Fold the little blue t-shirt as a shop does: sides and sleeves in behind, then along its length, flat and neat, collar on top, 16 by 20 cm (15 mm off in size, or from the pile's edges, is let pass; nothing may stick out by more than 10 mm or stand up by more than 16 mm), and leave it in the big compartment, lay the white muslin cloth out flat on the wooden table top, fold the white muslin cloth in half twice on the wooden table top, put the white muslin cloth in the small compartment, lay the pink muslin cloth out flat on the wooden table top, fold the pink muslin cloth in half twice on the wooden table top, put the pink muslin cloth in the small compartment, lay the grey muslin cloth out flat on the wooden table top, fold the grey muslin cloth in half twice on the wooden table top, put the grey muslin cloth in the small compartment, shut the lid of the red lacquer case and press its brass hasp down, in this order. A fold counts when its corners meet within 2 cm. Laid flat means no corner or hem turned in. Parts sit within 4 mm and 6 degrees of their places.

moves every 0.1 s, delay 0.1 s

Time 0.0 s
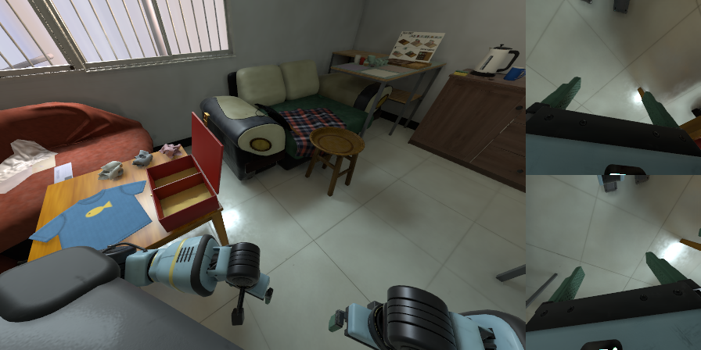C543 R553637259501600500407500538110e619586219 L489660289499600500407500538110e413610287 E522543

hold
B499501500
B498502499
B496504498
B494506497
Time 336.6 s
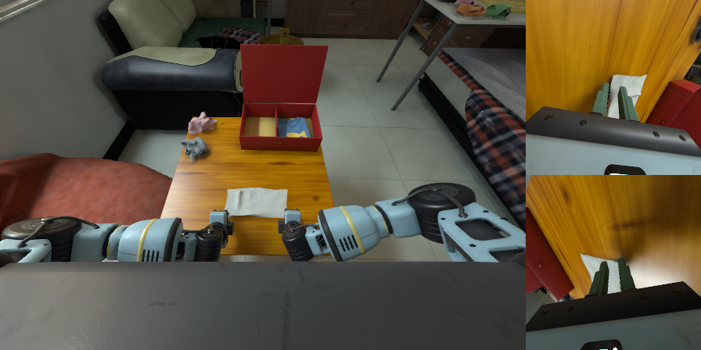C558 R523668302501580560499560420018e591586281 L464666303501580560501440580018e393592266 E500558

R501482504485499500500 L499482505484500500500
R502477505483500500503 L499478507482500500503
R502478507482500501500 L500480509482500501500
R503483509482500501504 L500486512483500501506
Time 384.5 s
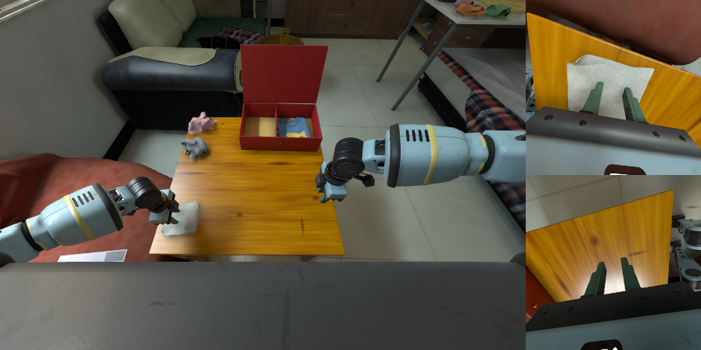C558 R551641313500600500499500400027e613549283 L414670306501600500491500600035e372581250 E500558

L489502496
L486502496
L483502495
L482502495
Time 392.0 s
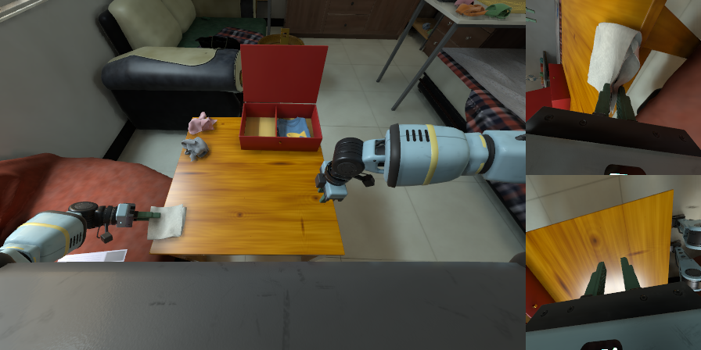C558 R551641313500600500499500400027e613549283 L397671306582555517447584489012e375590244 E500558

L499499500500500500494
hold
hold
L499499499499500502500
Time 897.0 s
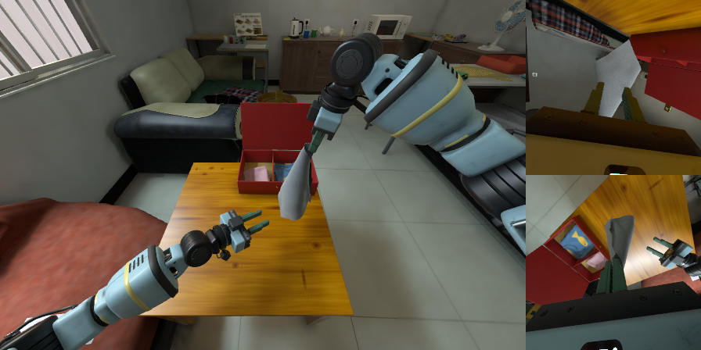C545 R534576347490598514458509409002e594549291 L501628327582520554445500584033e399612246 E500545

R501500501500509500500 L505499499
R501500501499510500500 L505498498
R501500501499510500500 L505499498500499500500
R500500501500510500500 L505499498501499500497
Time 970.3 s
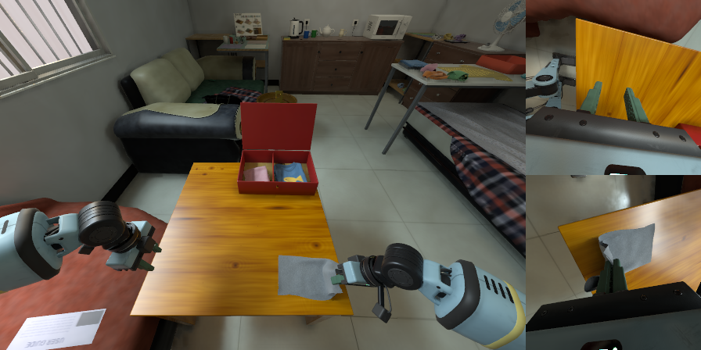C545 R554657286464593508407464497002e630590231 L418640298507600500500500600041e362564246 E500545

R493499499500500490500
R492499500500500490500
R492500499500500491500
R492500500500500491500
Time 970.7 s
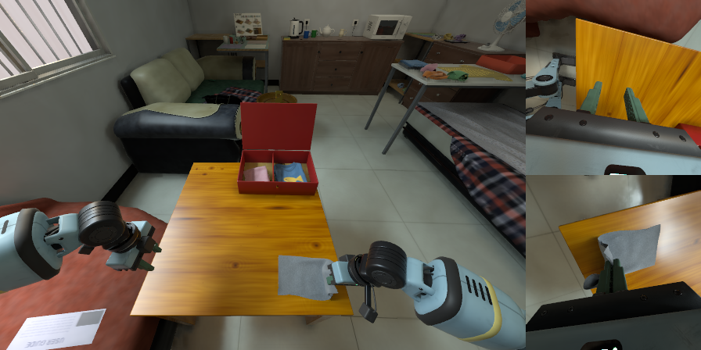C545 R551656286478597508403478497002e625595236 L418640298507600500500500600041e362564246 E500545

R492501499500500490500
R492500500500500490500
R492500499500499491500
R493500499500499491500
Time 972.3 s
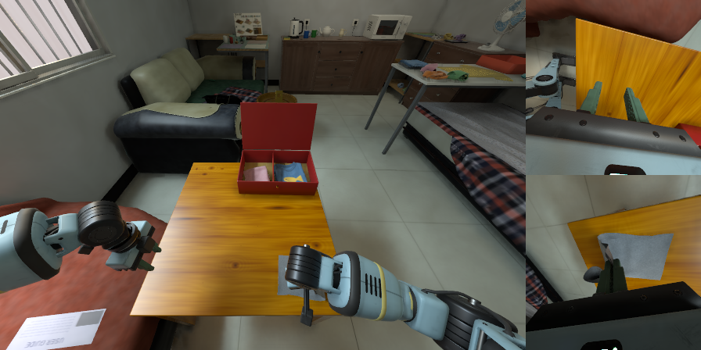C545 R537657285533594510406534497002e592609258 L418640298507600500500500600041e362564246 E500545

R493503500500500490500e484482531
R493503500500500491500e482482530
R492504500500500491500e479484527
R492505499500500491500e477486522
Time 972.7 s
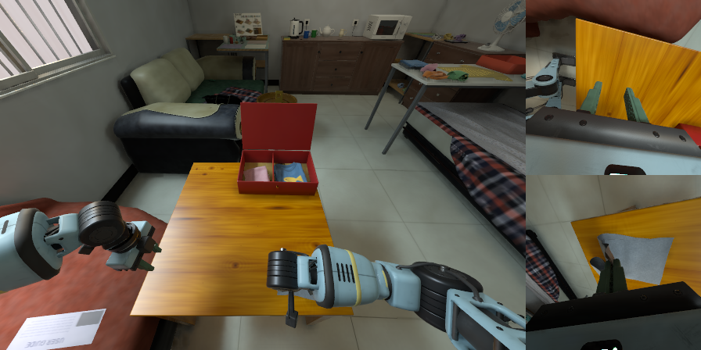C545 R534658285546588511412547497002e584601271 L418640298507600500500500600041e362564246 E500545

R492505499500500491500e475488519
R492505500500501491500e473489516
R491506500500501491500e471491514
R490506500500500491500e470492511
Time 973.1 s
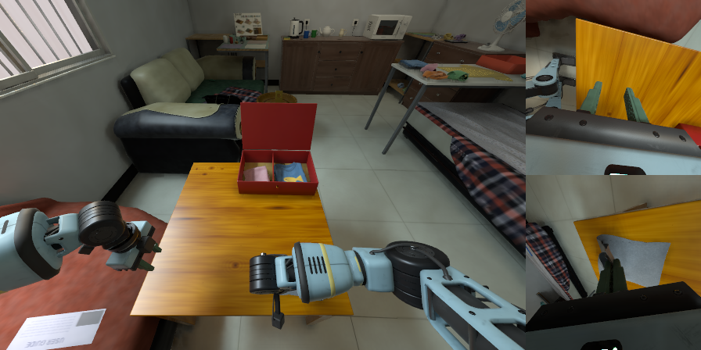C545 R530661285558580511419559498002e573597278 L418640298507600500500500600041e362564246 E500545

R490506500500500491500e470495507
R490507501500500491500e469496504
R489509501500500491500e469498501
R488510502500500491500e467500498
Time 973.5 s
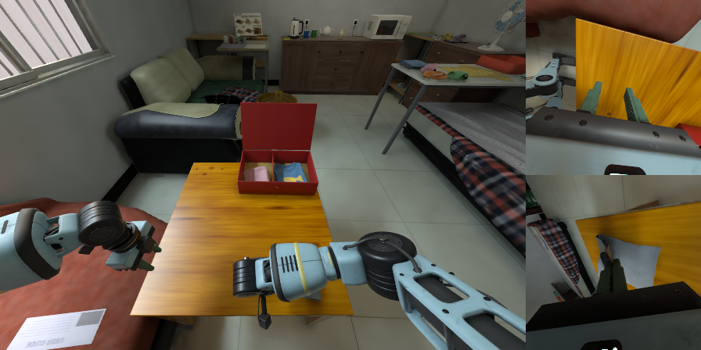C545 R526664286569571511428570498002e559595280 L418640298507600500500500600041e362564246 E500545

R489510502500500491500e467499497
R490509502500500492500e469498496
R491507502500500495500e476499495
R494505501500500497500
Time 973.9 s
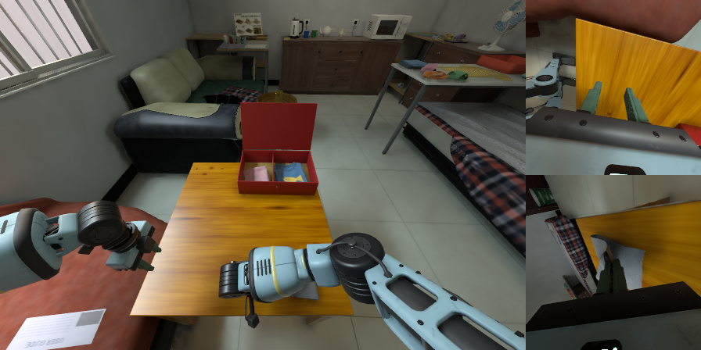C545 R521668287577562511437578498002e546594278 L418640298507600500500500600041e362564246 E500545

R497503500500500498500
hold
hold
hold
R499500501
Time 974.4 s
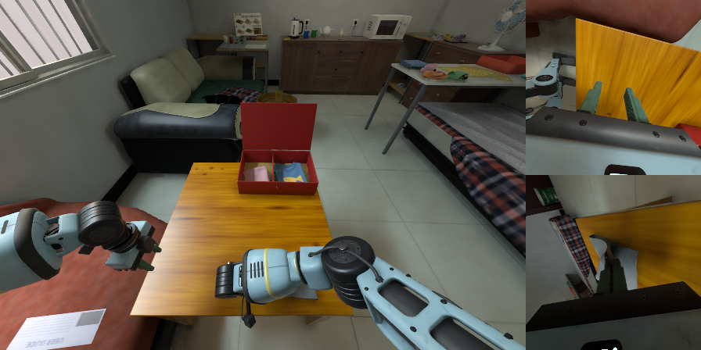C545 R520669287578561511439579498002e543595277 L418640298507600500500500600041e362564246 E500545

R498501502500500499500
R496502503
R495502503500500498500
R496503503
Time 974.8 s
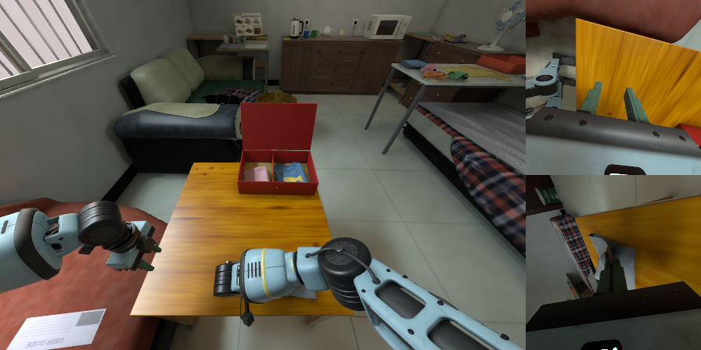C545 R519670288580560511440580498002e540595276 L418640298507600500500500600041e362564246 E500545

R496503504500499499500
R497503504
R498503503
R499503502
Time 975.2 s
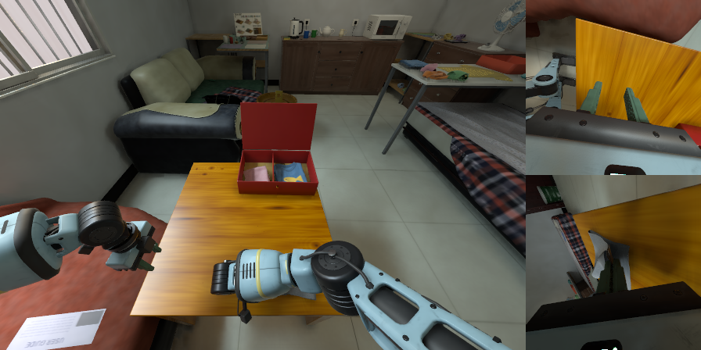C545 R518671290580559511441581498002e538596275 L418640298507600500500500600041e362564246 E500545

R500502501
hold
hold
R500500500500501499510
R500500500500501499505
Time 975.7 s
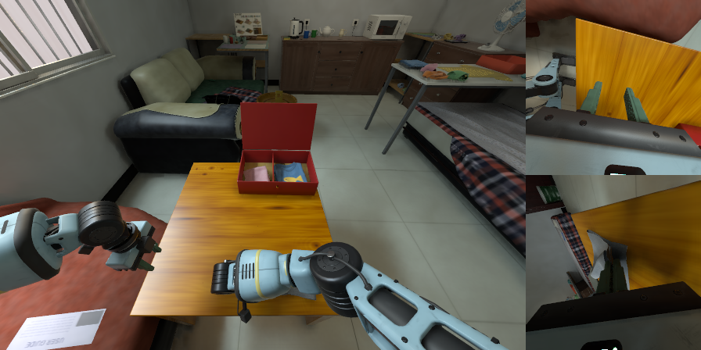C545 R518671290580559511441581498004e537596274 L418640298507600500500500600041e362564246 E500545

R500500500500500500500
hold
R500500501500500500506
hold
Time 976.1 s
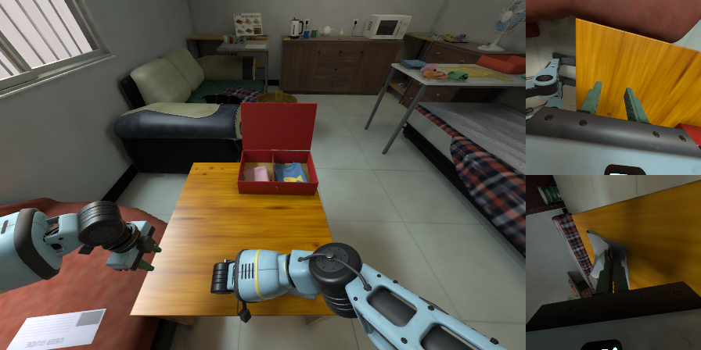C545 R518671290580558511441581498005e537596274 L418640298507600500500500600041e362564246 E500545

hold
hold
R500500500500500500505
hold
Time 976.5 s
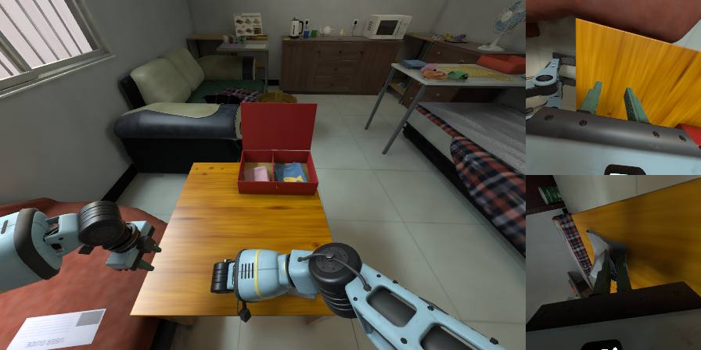C545 R518671290581558511442581498016e537596274 L418640298507600500500500600041e362564246 E500545

hold
hold
R498499499
R496498499
R494496499
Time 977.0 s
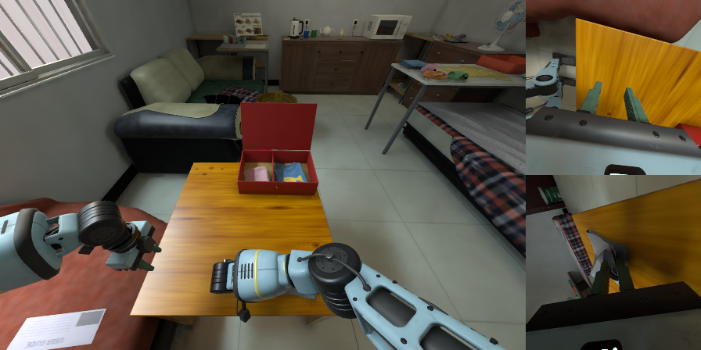C545 R517671290580558511442581498016e536596274 L418640298507600500500500600041e362564246 E500545

R493494499
R492493499
R491494499
R491494499
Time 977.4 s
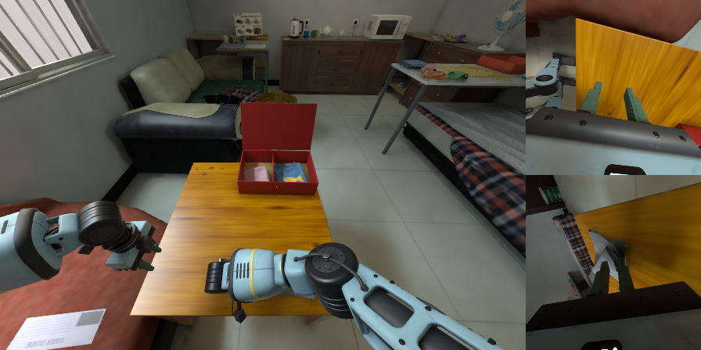C545 R513668289580558511441581498016e534595274 L418640298507600500500500600041e362564246 E500545

R492494498
R494495499
R496497500
R498499500
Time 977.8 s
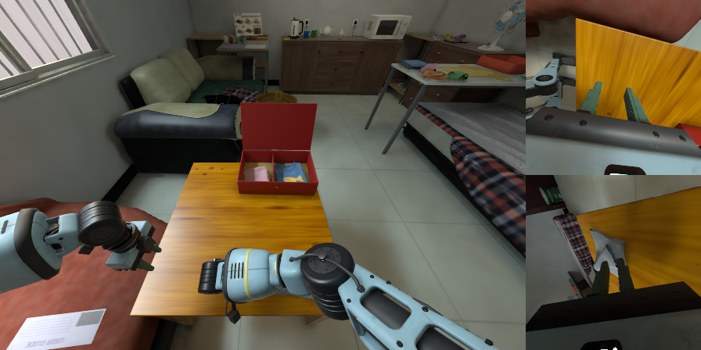C545 R510666289581558511442581498016e532594273 L418640298507600500500500600041e362564246 E500545

hold
hold
R499495500500500502500
R498490501500500505504
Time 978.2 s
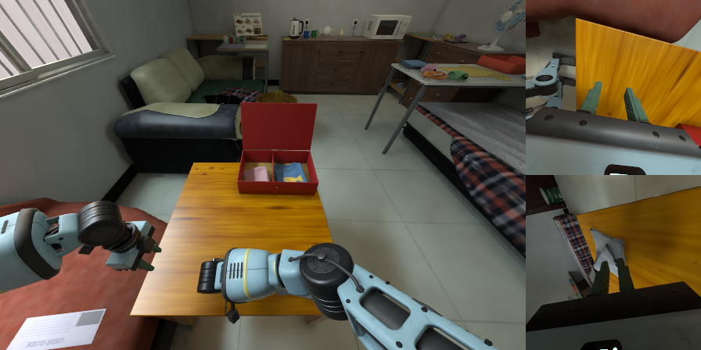C545 R510665289580559511441580498016e533594274 L418640298507600500500500600041e362564246 E500545

R498483502500500509500e519486519
R499478503500500511507e522479524
R499478503499499511500e522476523
R500481502498498511500e521476521
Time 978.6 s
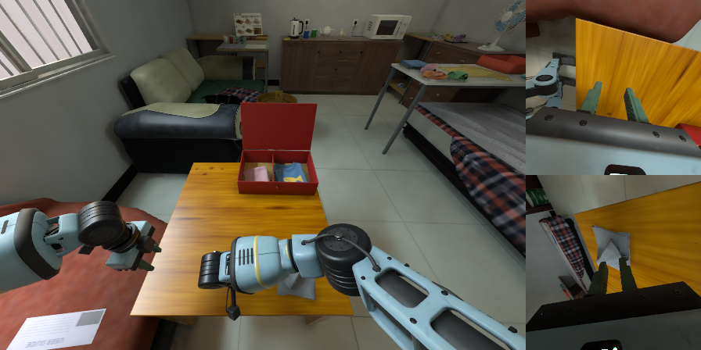C545 R509657290570571511429570497023e542586283 L418640298507600500500500600041e362564246 E500545

R503483503497495510500e521475519
R506485503496493509500e520474517
R508486503495491509500e521472516
R511486503494491508503e523472514
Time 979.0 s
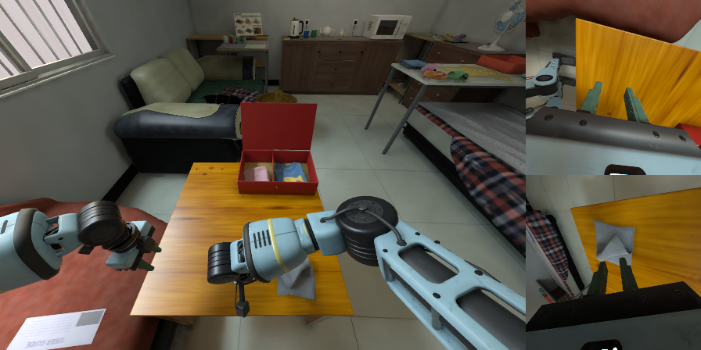C545 R512650291557581514420558485023e551574291 L418640298507600500500500600041e362564246 E500545

R515487503494491508500e528477511
R517488503494492508500
R518489503495492508500
R519490503495491508500
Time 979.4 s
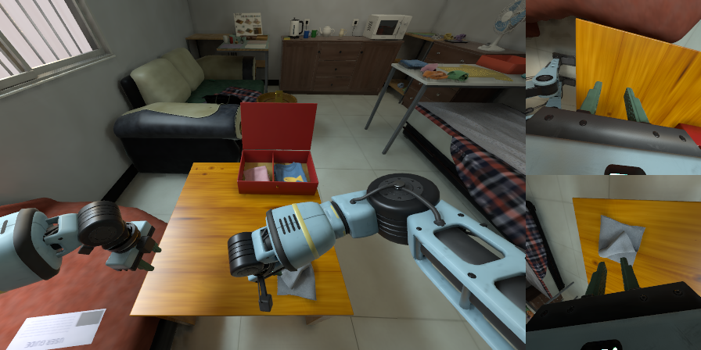C545 R519645292545589513417546470026e565566295 L418640298507600500500500600041e362564246 E500545

R520491504495491508500
R521492504495491508503
R522493503495491509500
R521495503494492509504e538486493
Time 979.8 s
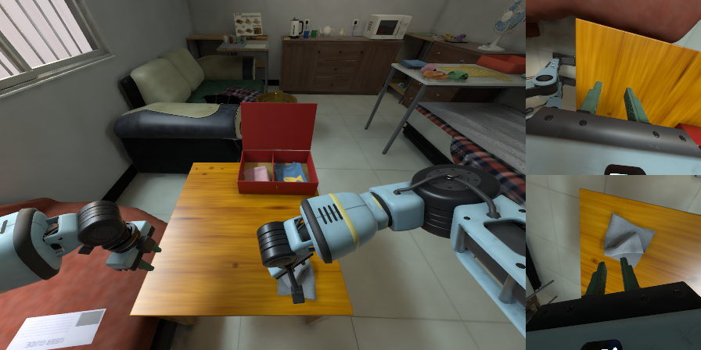C545 R528641294531594511417533455029e583561293 L418640298507600500500500600041e362564246 E500545

R520496504495492508500e536488491
R519498503495491508500e535493488
R519499503496490506500e531493488
R519499503497488505500
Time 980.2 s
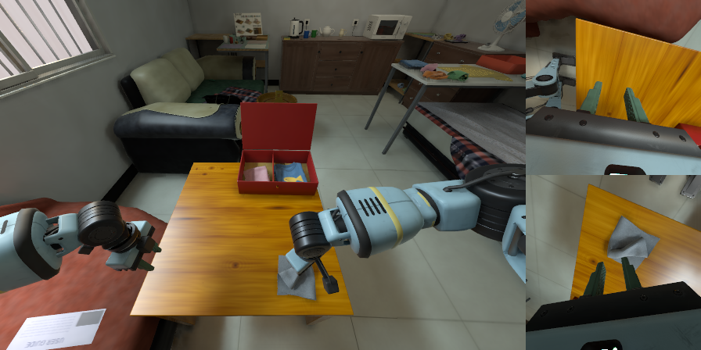C545 R537640295519598508421520441030e598556289 L418640298507600500500500600041e362564246 E500545

R518500503498488504500
R519501503498488504500
R519501503498487504500
R519500504499487504500
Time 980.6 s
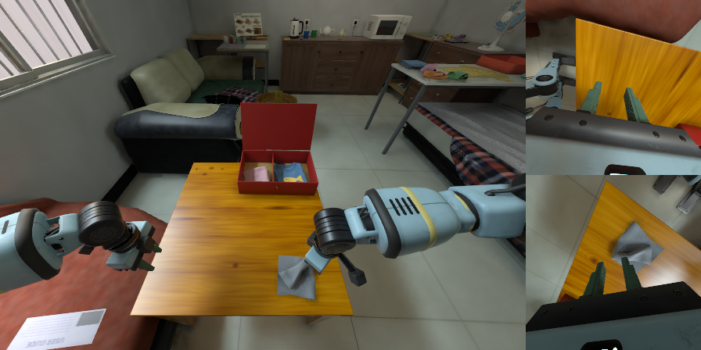C545 R545641297511599507433513427030e609554283 L418640298507600500500500600041e362564246 E500545

R520500504499488504500
R520501503498488503500e520491486
R521502503498488503500
R521502504498488504500
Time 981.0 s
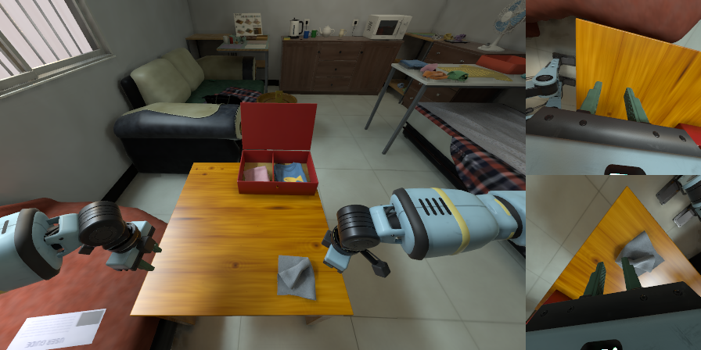C545 R554641298505600506448508415030e618551276 L418640298507600500500500600041e362564246 E500545

R521502503498487504500
R521502503499487504500
R520503503499488504500
R519503503499489503500
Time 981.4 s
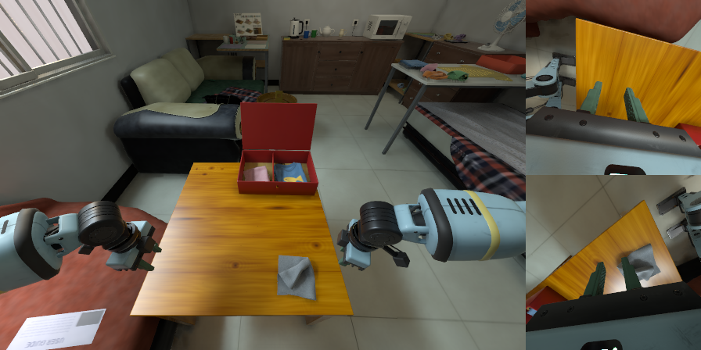C545 R563642299498600504465503406030e626550268 L418640298507600500500500600041e362564246 E500545

R515502503499492502500
R510502502499494502500
R505501501
hold
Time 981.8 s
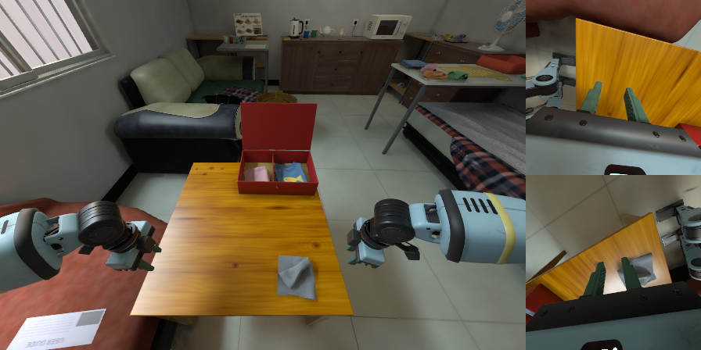C545 R568643300494600502474500403030e629550264 L418640298507600500500500600041e362564246 E500545

hold
R498501499501499500500
R496501498503497501504
R493502496505494502500e502499498
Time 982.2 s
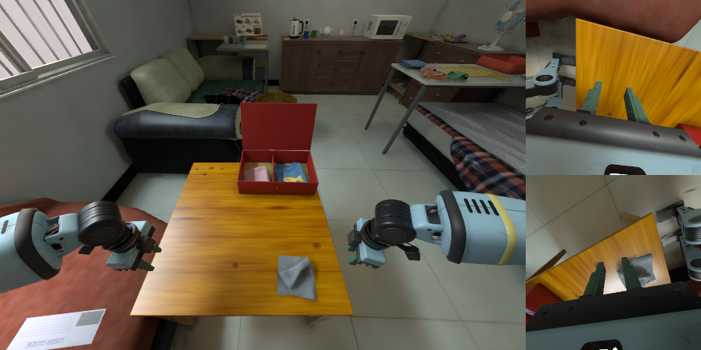C545 R567643299494600504476502403032e629550264 L418640298507600500500500600041e362564246 E500545

R491504496507492503505
R489505495508491504500
R488505494509491504503
R489504495509491504500
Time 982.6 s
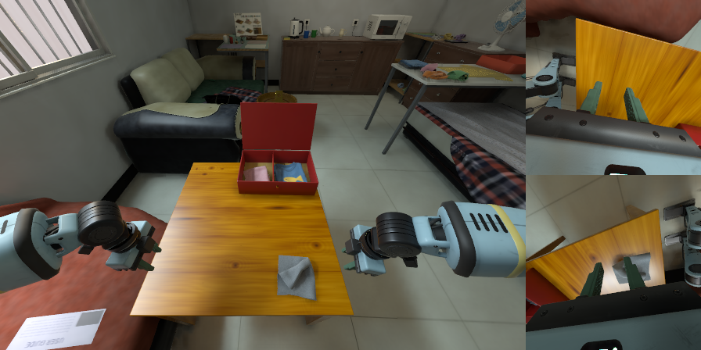C545 R562645297487598514489513401040e630551262 L418640298507600500500500600041e362564246 E500545

R489505495509491504500
R489505495509491504500
R489505495509490504505
R489505496509490504500
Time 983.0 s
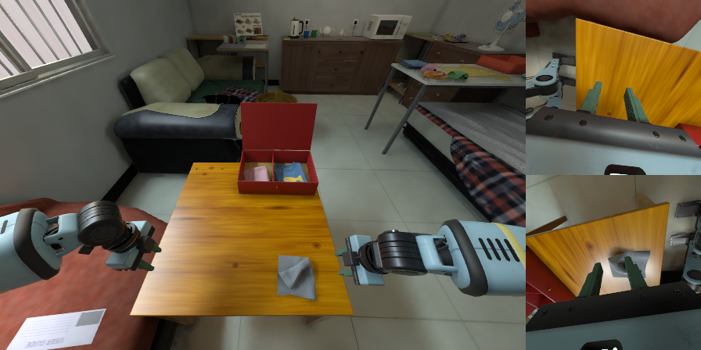C545 R557647295478594525502526403045e632555259 L418640298507600500500500600041e362564246 E500545

R489506496508491504503
R489506496508491504500
R490506496509491504503
R490505496510491504500
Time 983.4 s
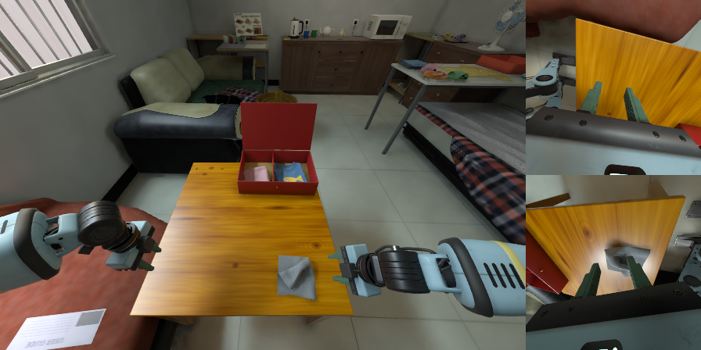C545 R553649293469589533513538409051e633559257 L418640298507600500500500600041e362564246 E500545

R489505496510492503500
R490506497511493502500
R490506497512494501503
R490506496512495501500
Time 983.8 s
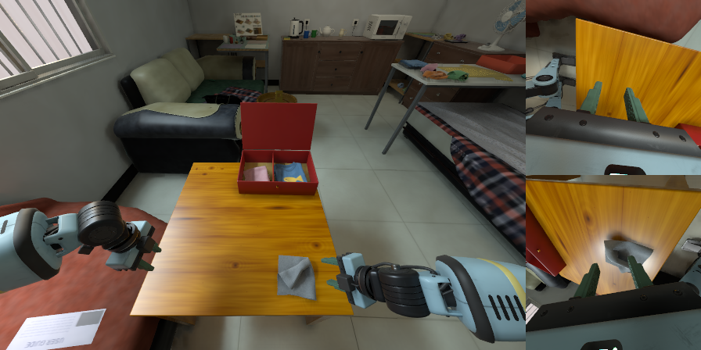C545 R548652292462582543522553418054e633566253 L418640298507600500500500600041e362564246 E500545

R490506495512494501500
R490506497512494501500
R490506497512494501503
R490506497512494501500e496515495
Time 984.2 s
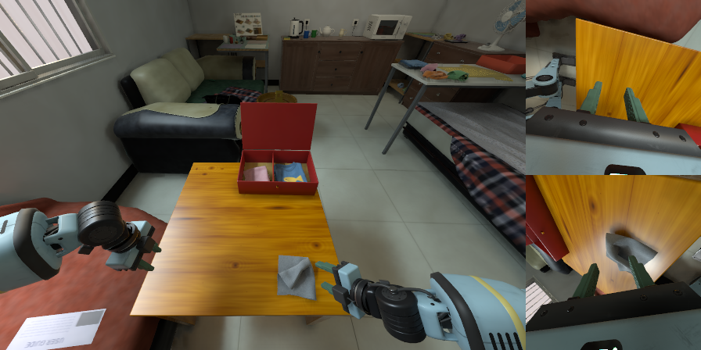C545 R543654290456572553528567431057e632573250 L418640298507600500500500600041e362564246 E500545

R490506497512494501500e495515496
R490508498512495501500e495517494
R490509498513495501503e495518493
R490509498513494501500
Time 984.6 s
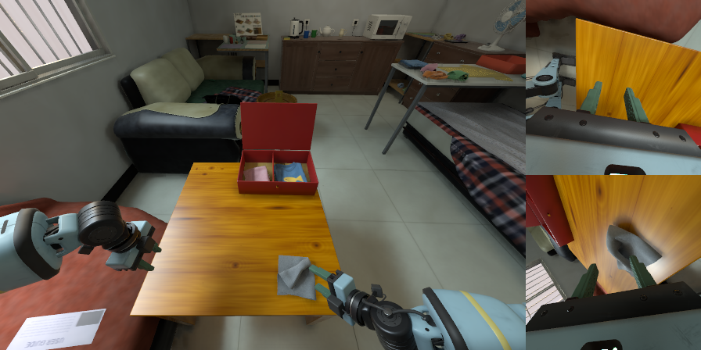C545 R538658288450561562532579448060e630581248 L418640298507600500500500600041e362564246 E500545

R490510500511494501500
R490512504507496500500
R490514507504499500500
R492513508
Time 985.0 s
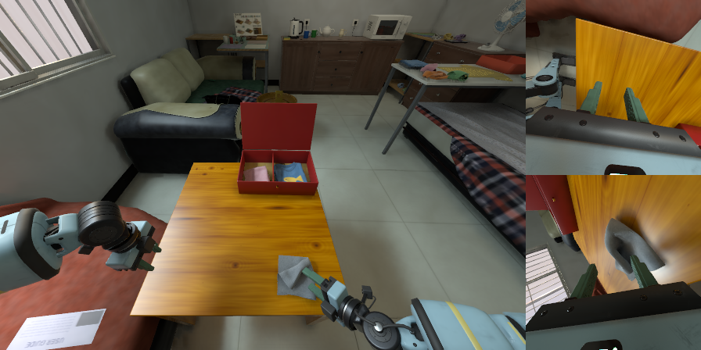C545 R534663290446553565534585460060e626587248 L418640298507600500500500600041e362564246 E500545

R495510507
hold
R499501501
hold
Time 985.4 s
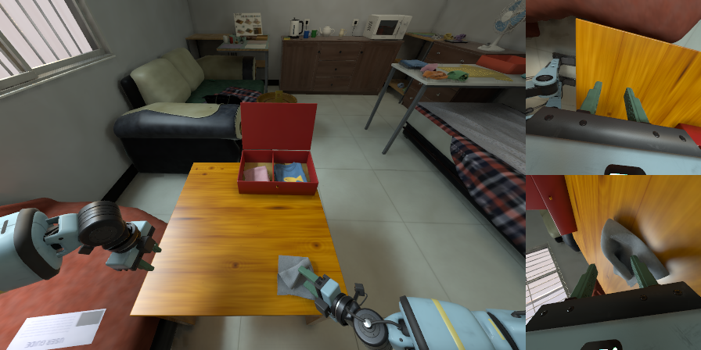C545 R532665292446553565534585460060e624589249 L418640298507600500500500600041e362564246 E500545

hold
R500500501
R499499502
R497498503
R496497504
R495498504
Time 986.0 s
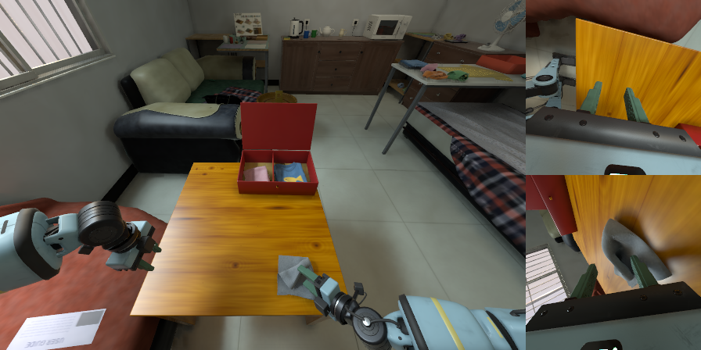C545 R532665293446553565534585460060e623589250 L418640298507600500500500600041e362564246 E500545

R495500505
R495500506
R495500506
R495500505
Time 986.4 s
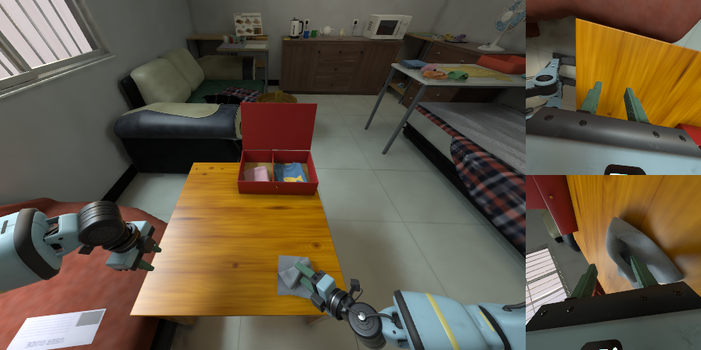C545 R529665295446552566534585460060e621590252 L418640298507600500500500600041e362564246 E500545

R494500505
R494500506
R495500506
R496500505
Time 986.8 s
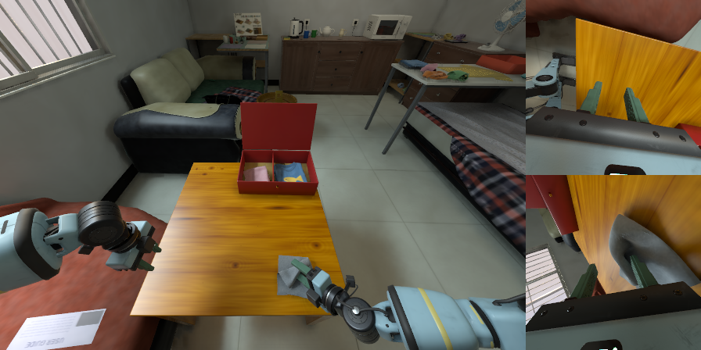C545 R527665298446553566534585460060e619591254 L418640298507600500500500600041e362564246 E500545

R497500503
hold
R500500501
Re500497504
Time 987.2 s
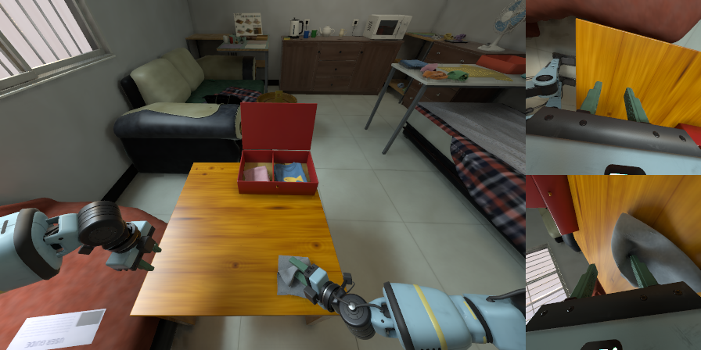C545 R526665299446553566534585460060e619591254 L418640298507600500500500600041e362564246 E500545

hold
hold
R499499499
R497497500
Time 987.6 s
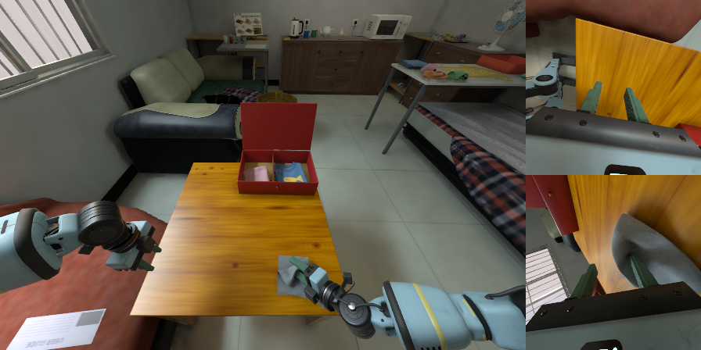C545 R526665299446553566534585460060e619591255 L418640298507600500500500600041e362564246 E500545

R495496501
R495495501
R494495501
R494494502
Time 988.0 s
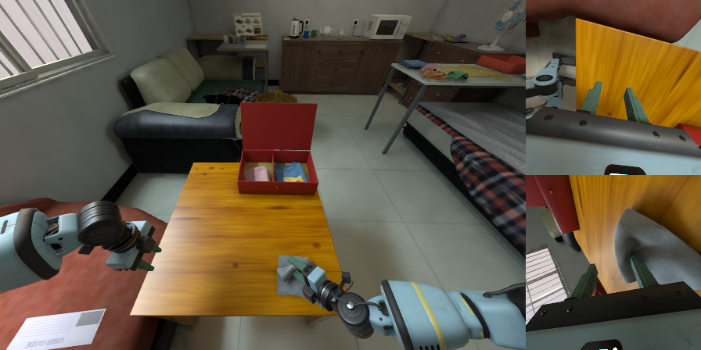C545 R524663299446553566534585460060e618590257 L418640298507600500500500600041e362564246 E500545

R494494503
R493494503
R493495504
R494495505
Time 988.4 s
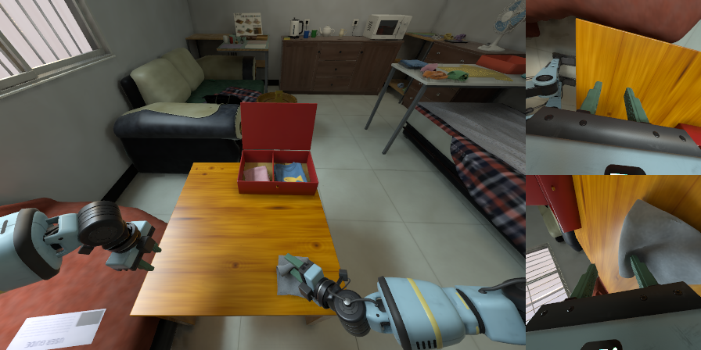C545 R521660300446553566534585460060e616590259 L418640298507600500500500600041e362564246 E500545

R495497505499501500500
R495498505498502499500
R496499506498503498500
R496499506498503499500
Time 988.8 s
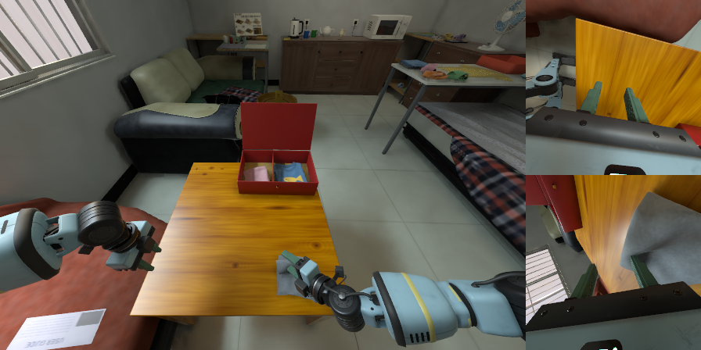C545 R519659303448554566534584458060e614590261 L418640298507600500500500600041e362564246 E500545

R496500507499503499500
R497500507499503499500
R498500505499503499500
R499500504499502499500
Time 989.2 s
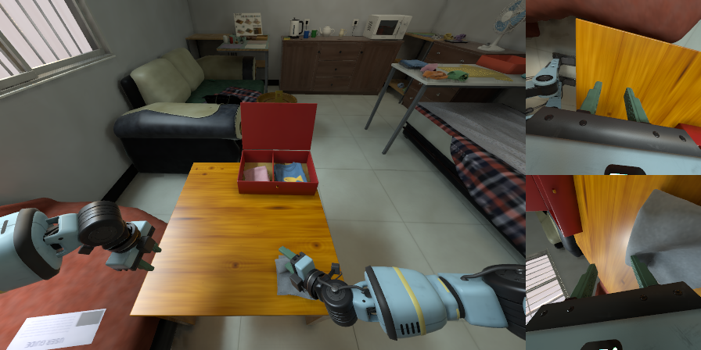C545 R517659306452556567533583454060e611590264 L418640298507600500500500600041e362564246 E500545

hold
hold
R500500500
hold
